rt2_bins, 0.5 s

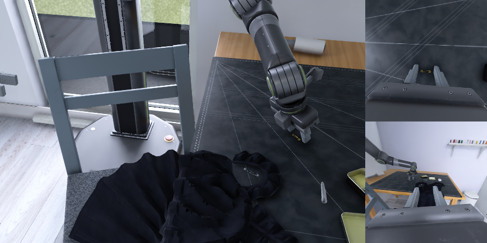R 603 41 253, -9 99 -8, 99 10 14, 36. L 361 637 22, -29 33 -90, 74 67 0, 41. Camera 1072 468 607, -76 -14 -64, -18 98 0

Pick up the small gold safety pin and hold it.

0 128 128 128 128 128 128 171 128 128 125 128 128 128 212
